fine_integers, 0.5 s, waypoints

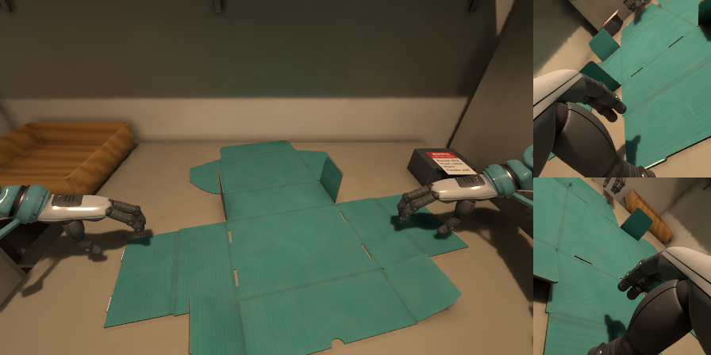R 571 -344 52, 5 26 -97, 23 94 26, 72, tips 15 3 125, 21 91 125, 4 91 125. L 522 299 54, 10 -23 -97, -41 88 -25, 73, tips 15 -3 124, 21 -91 125, 4 -91 125. Base. Head 0 36. Camera 183 0 450, 81 0 -58, 0 -100 0
57103,-34385,5241,3709,30691,4094,7249,1528,325,12456,2107,9083,12511,413,9065,12530,52218,29924,5400,-6566,29975,-3838,7255,1466,-317,12426,2105,-9086,12509,421,-9057,12527,0,0,0,-12,6216

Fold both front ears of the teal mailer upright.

58613,-33969,3528,1834,30939,4040,7241,1516,395,12469,2106,9106,12587,410,9047,12531,46432,19754,4333,-8520,29304,-3924,7226,1525,-307,12433,2104,-9110,12585,418,-9039,12528,4,-21,0,-9,6237
